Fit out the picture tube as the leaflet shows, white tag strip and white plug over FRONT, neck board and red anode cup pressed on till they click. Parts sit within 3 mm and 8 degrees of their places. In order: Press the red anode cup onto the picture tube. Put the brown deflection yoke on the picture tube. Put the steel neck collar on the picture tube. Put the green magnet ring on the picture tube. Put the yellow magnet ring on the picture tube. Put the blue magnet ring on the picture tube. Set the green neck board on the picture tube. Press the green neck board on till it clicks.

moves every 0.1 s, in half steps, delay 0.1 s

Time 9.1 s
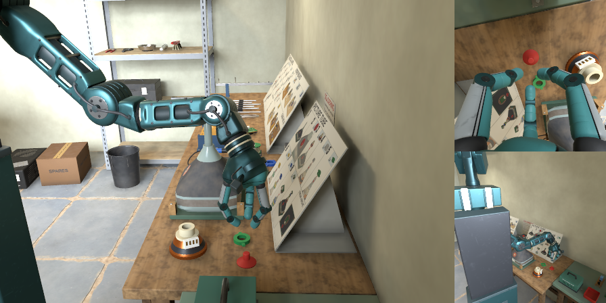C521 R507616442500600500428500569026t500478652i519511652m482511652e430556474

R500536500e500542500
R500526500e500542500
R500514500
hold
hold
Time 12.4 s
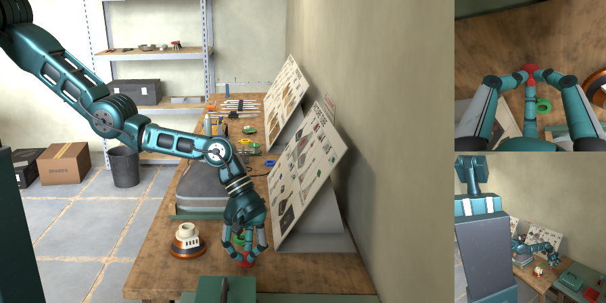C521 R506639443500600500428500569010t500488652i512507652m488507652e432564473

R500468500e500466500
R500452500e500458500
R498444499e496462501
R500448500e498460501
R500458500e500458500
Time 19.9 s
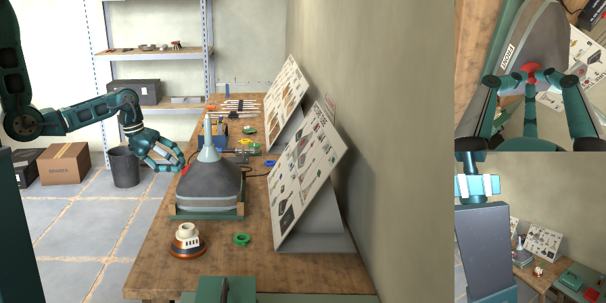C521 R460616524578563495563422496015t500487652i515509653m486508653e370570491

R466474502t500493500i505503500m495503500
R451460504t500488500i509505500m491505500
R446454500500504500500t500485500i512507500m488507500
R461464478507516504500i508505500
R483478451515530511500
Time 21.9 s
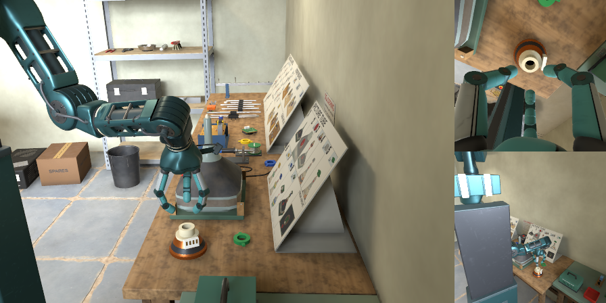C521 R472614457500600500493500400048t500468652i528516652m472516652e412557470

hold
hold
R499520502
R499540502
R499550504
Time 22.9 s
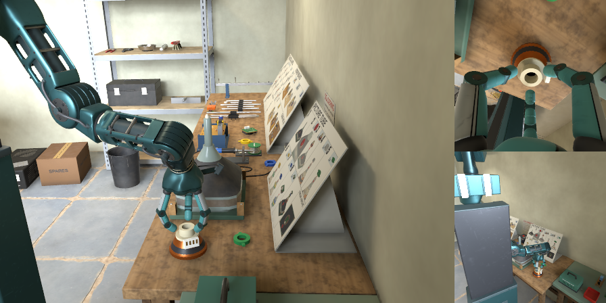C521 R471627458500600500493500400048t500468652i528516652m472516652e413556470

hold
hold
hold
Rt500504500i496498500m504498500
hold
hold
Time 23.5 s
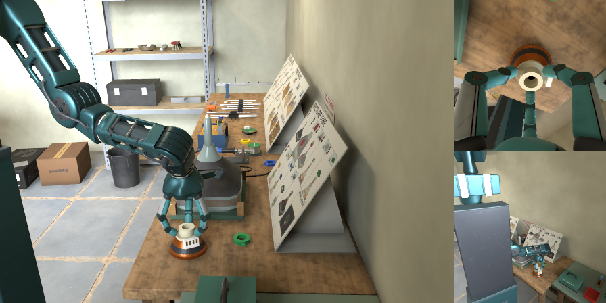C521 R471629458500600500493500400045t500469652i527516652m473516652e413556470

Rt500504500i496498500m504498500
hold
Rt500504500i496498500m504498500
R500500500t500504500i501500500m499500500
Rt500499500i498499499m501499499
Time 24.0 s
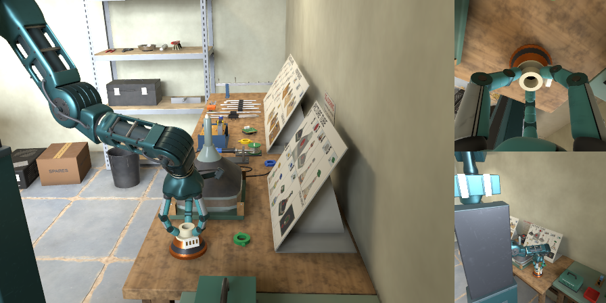C521 R471629458500600500493500400035t500475652i523513653m477513653e413555470

Rt500506498i490494496m510494496
Rt500512495i482490492m518490492
Rt500516493i478487489m522487489
hold
Ri479488489
hold
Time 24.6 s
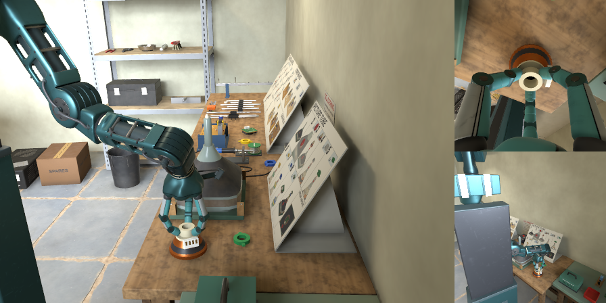C521 R471629458500600500493500400031t500477652i521512652m479512652e413555470

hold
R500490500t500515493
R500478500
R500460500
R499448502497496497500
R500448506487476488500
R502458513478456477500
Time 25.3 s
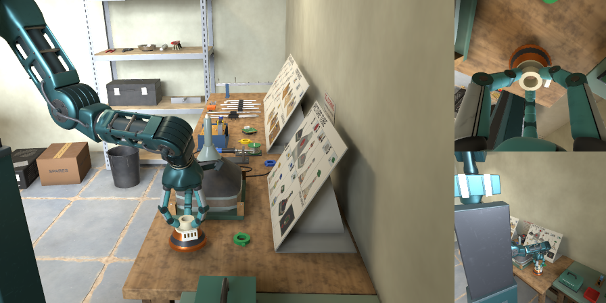C521 R472621458502600498496498400031t500477652i521512652m479512652e410558472

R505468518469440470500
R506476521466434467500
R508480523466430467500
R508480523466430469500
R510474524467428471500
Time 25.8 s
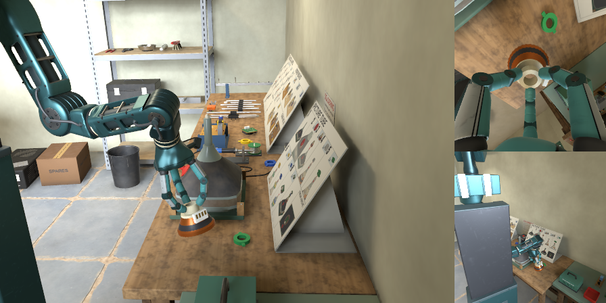C521 R474614463536591482545466418031t500477652i521512652m479512652e399565482

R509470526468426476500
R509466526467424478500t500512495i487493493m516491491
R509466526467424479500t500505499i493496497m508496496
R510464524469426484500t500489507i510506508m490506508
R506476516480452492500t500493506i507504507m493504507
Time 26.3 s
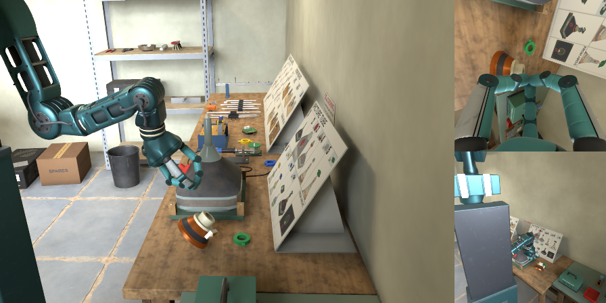C521 R477605470565576492572435475000t500490647i506503646m493504646e391567486

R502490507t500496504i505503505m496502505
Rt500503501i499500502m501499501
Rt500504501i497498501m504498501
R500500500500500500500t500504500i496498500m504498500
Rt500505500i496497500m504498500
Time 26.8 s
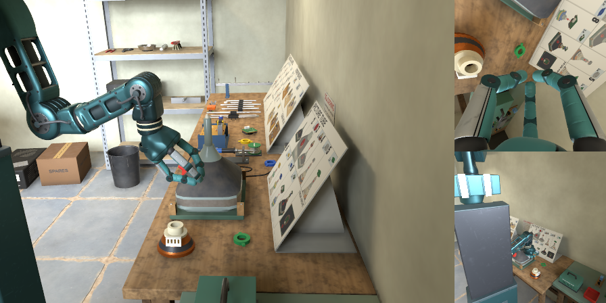C521 R478602471567574497573433490010t500486652i511507653m489507652e391567486

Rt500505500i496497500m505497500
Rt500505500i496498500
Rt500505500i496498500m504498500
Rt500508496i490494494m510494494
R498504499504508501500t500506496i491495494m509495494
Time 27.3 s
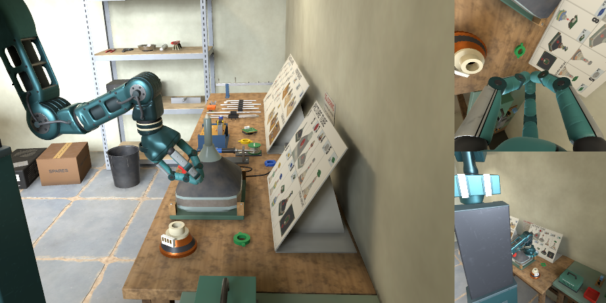C521 R478602471567574497573433490000t500492654i507504654m493504654e391567486

R495514496511526505500t500494498i503502497m497502497
R494524492518546510500t500481500i516509500m484509500
R491530487525560514500t500476500i521512500m479512500
R488534484528570517500
R484536483531572522500t500492500
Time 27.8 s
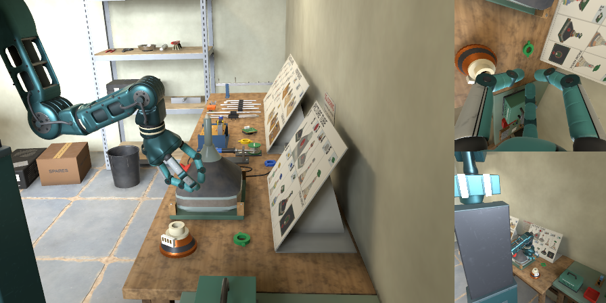C521 R477607469560579487570440461028t500476652i519511652m482511652e392567486

R483534480532572526500
R480530477535572529500
R478528477534570531500
R476526476535566536500
R475522478533556535500
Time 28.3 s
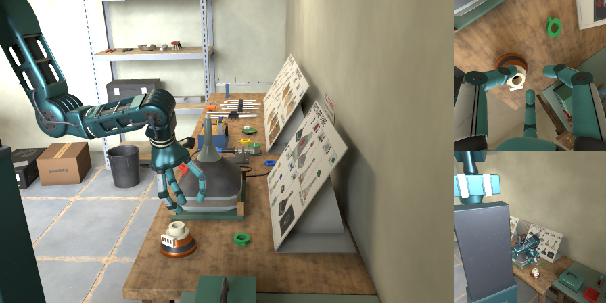C521 R471616464528595483537474411048t500467652i528516652m472516652e400564481

R477520480530544532500
R482518484522530525500
R490510493511516514500
R496502499
hold
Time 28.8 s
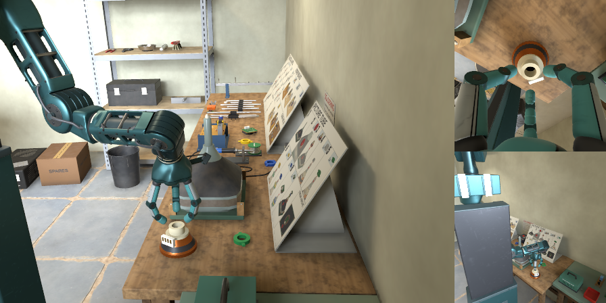C521 R465621460499600500505500400048t500467652i528516652m472516652e408559472

hold
R500496500
R500484500e499484502
R500470500e500468500
R500462500e500460500
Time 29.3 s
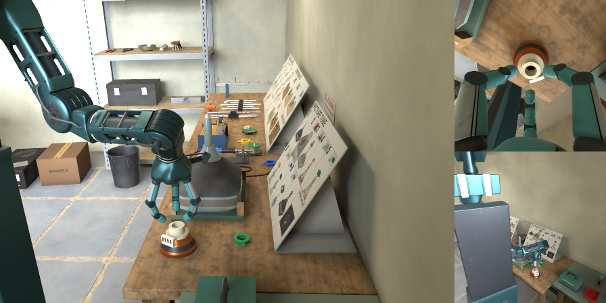C521 R465619460500600500505500400048t500467652i528516652m472516652e407556473

R500468500e500468500
Re500482500
hold
R500500500
hold
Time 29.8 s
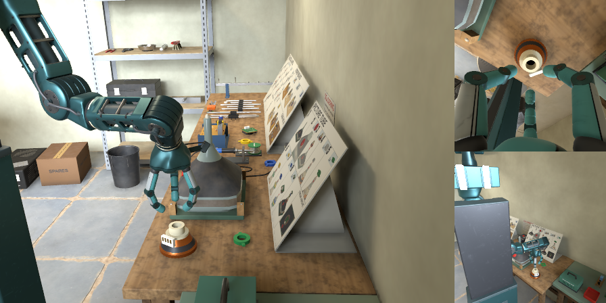C521 R465614460500600500505500400048t500467652i528516652m472516652e408552473

hold
R500518500
R500538500
R500548500500502500500
R502548501
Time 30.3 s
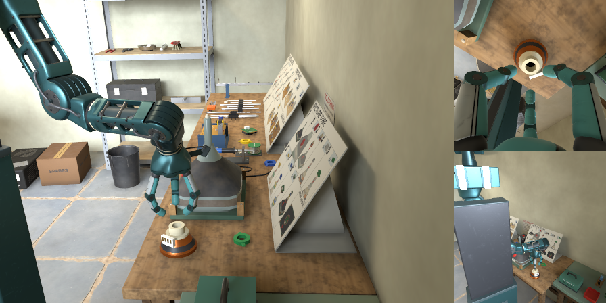C521 R465617460499600500505500400048t500467652i528516652m472516652e408552472

R502544501
R500538500
R500526500
R500516500
hold
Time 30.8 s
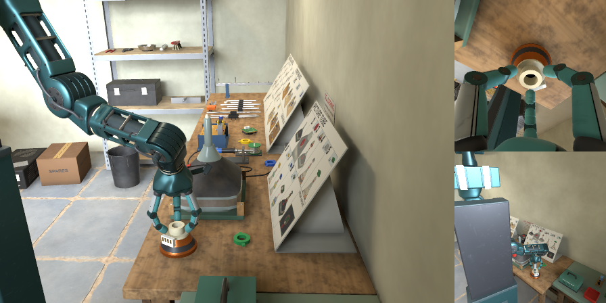C521 R465628460499600500505500400048t500467652i528516652m472516652e411550471

hold
Rt500503500i498499500m502499500
Rt500505500i496498500m503498500
Rt500505500
Rt500505500i496498500m503498500
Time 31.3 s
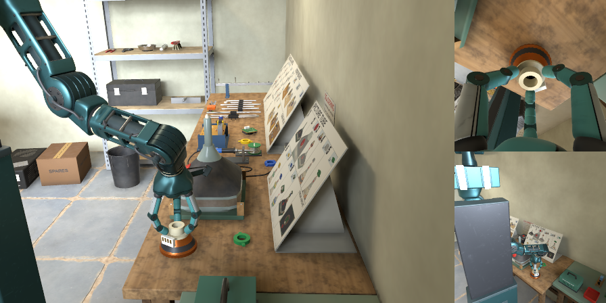C521 R465629460500600500505500400041t500472652i525514652m475515652e411550471

Rt500505500i496498500m503498500
R498500499t500505500i496498500m503498500
Rt500500499i496498500m503498500
Rt500505498i495497498m504497498
Rt500513494i485491492m515491493
Rt500521491i476486486m523487487
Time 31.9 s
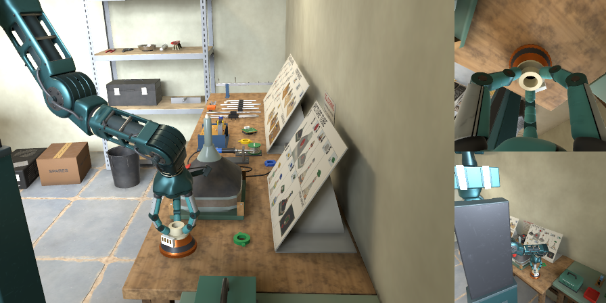C521 R465629460500600500505500400034t500475652i522513653m477513652e411550471

Ri477487487
Rm522487488
Rt500519491i477486487m523487487
Ri476486486
hold
R502496501t500521490i475486485m525486486
R500488500i475485485
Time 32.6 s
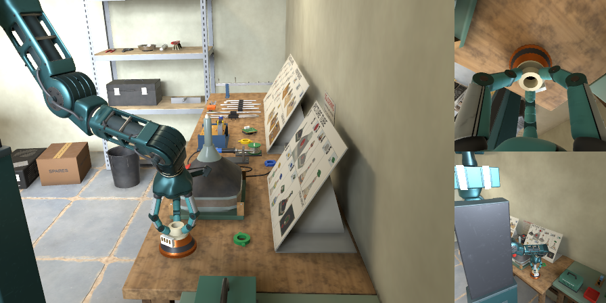C521 R465629460500600500505500400031t500477652i521512652m479512651e411550471

R500478500i474485484m525485485
R500462500
R501442502500502500500
R506424516501506498500
R510414530501514498500
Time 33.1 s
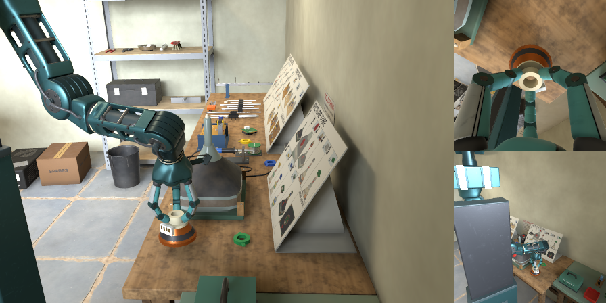C521 R466617461500600500503500400031t500477652i521512652m479512651e407552473

R514408542502522501500
R518404549502526501500
R521404554504530499500
R521406556504534499500
R521408561504538499500
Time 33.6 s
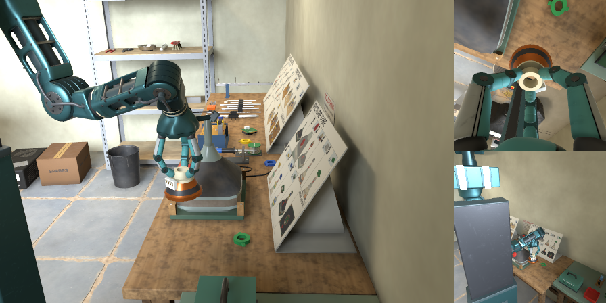C521 R471593474501600502478502402031t500477652i521512652m479512651e407554478

R521410563504540501500
R522412565504542501500
R523414568502542501500
R522418571502542501500
R522422578502542501500
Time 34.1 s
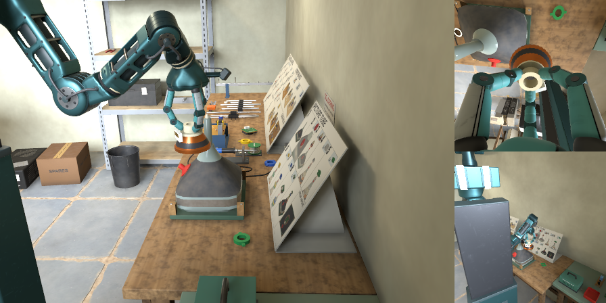C521 R476570492502600503444504417031t500477652i521512652m479512651e412551484

R523430582502538501500
R524438587500536500500
R521456588498532501500
R518476587497528503500
R513498575497522503500
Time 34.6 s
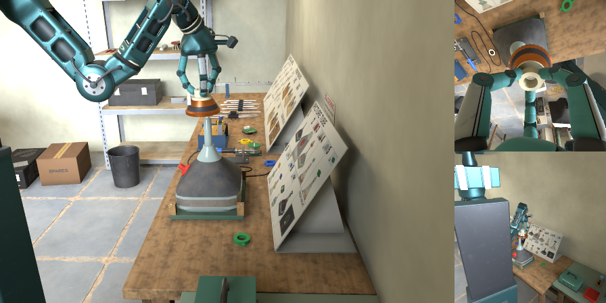C521 R482557514501600502421502438031t500477652i521512652m479512651e421546497

R509510559497516503500
R505510533498508501500
hold
hold
hold
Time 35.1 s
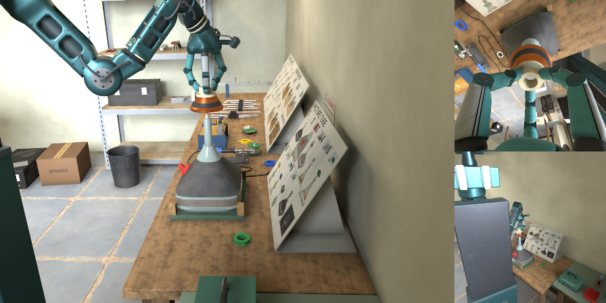C521 R484559523500600500417500444031t500477652i521512652m479512651e421545502

R498498499
hold
hold
R498498501
hold
R498498499
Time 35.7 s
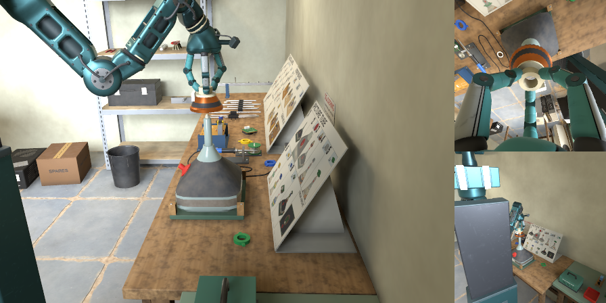C521 R483559523500600500417500444031t500477652i521512652m479512651e421546502

hold
hold
R500518500
R500538500500498500500
R500554500
R500554500
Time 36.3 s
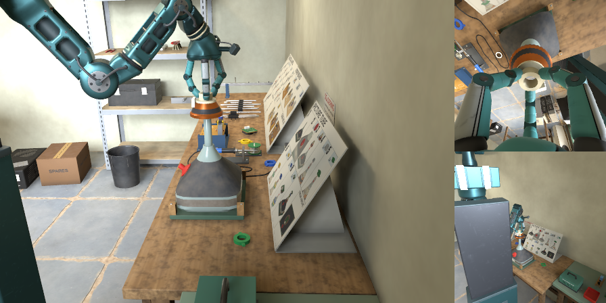C521 R484564523500600500417500444031t500477652i521512652m479512651e419547502

R498550499
R498542499500500500500
R500534500
R500532500
R500540500
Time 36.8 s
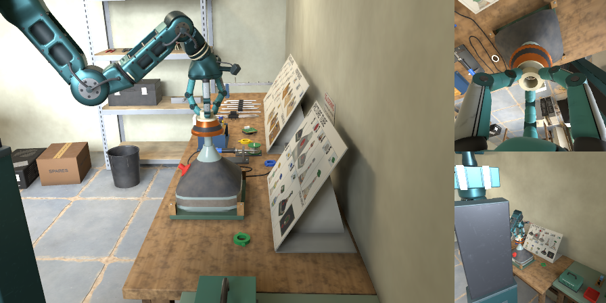C521 R484576523500600500417500444031t500477652i521512651m479512651e413551501

R498552499
R498558499
R498556499
R498548499
R499534502
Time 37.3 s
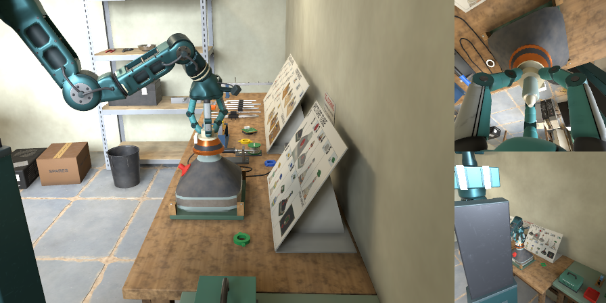C521 R484592522500600500418500443031t500477652i521512651m479512651e407554499

R499520502
R498512499
hold
R498502499
hold
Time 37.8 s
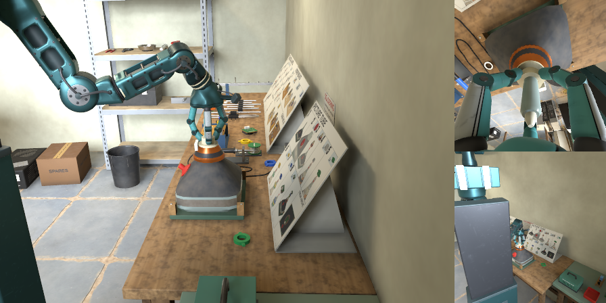C521 R484595522500600500417500443031t500477652i521512651m479512651e406554499

hold
Rt500511496i486491494m513492494
Rt500499500i499500500m501500500
Ri501500500m499500500
Rt500499500i501501500m499501500
Rt500499500i501501500m499501500
Rt500498500i502501500m498501500
hold
Rm498501500
hold
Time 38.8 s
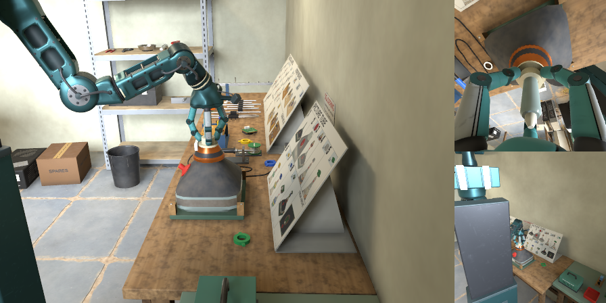C521 R483595523500600500418500443038t500473652i524514652m477514651e406554499

Rm498501500
Rm498501500
R500498500
R500484500m498501501
R500464500
R500444500t500498500m500500501
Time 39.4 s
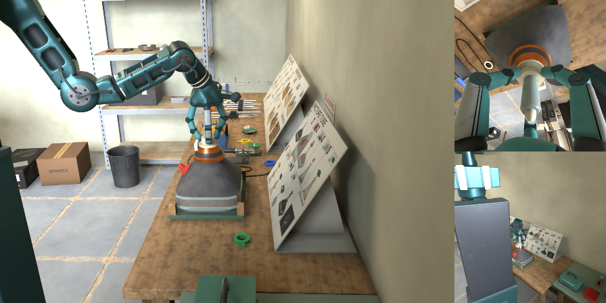C521 R483593522500600500418500443040t500473652i524514652m474515652e407554499

R500430500i501500500
R510426507500498500500t500498500
R525436520498492501500
R535456536498488501500
R537478551498484501500i501500500
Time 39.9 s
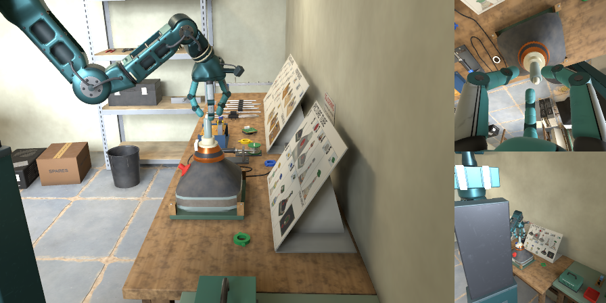C521 R488575526500600499420500440042t500471652i525514652m475515652e417548503

R531502562498482499500
R520522571499480498500
R507538573501480498500
R498550575502482501500
R492560575502482501500
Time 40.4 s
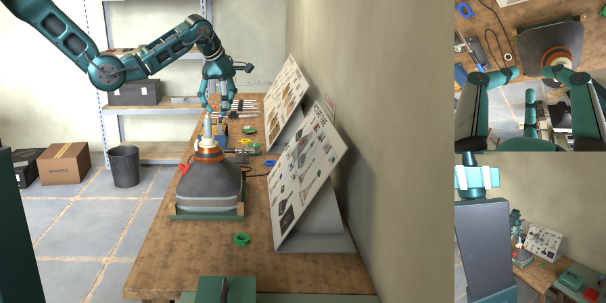C521 R492580542500600498431499428042t500471652i526515652m475515652e421544509

R490564574502482499500
R487566569502484499500
R485564564502486499500
R483556556502488499500
R487548544502490501500
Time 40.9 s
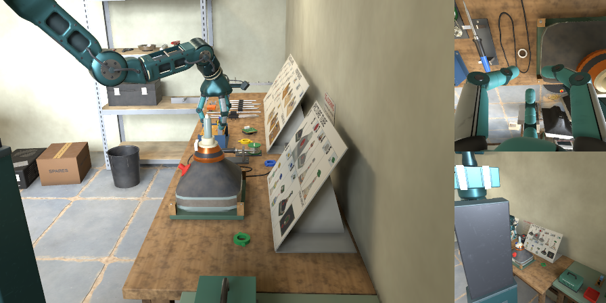C521 R489599562500600499443499418042t500471652i526515652m475515652e420542517

R491532529502494501500
R496514513
hold
hold
hold
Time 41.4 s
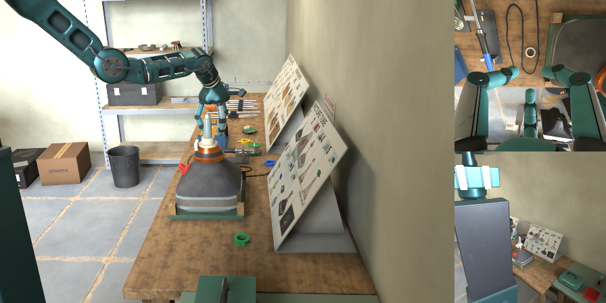C521 R487603566500600500445500416042t500471652i526515652m475515652e420541519

hold
hold
R502500499
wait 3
R500500500
R500508500e502508501
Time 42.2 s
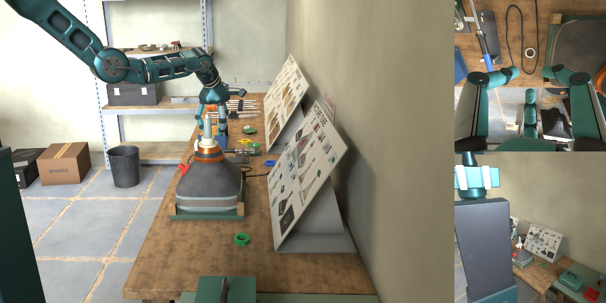C521 R488603566500600500445500416042t500471652i526515652m475515652e420541519

R500524500e502522501
R500540500e502536501
R500550500e502542501
R502550501e502542501
R500546500e500542500
